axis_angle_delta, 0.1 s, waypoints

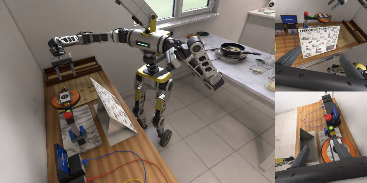R 577 -214 382, 31 64 -70, 90 -44 0, 68. L 328 237 446, 40 -70 -59, -84 -54 8, 110. Base. Camera 905 577 849, -60 -49 -64, -60 80 -5

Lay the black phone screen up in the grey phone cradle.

done
